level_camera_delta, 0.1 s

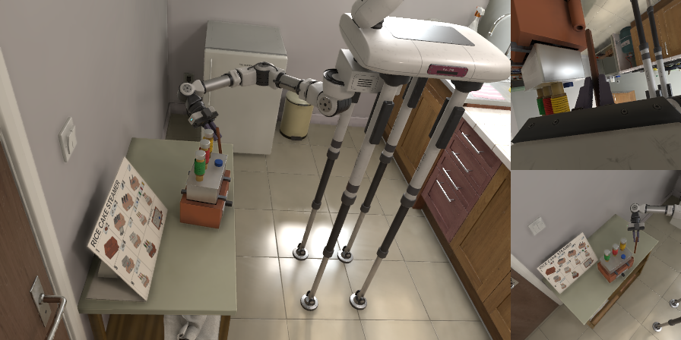R -48 903 1316, 64 51 -58, 67 0 74, 13. Base. Camera 1113, 8 62 78, 99 -12 0

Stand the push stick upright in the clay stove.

R504508482491516490497 B500500500
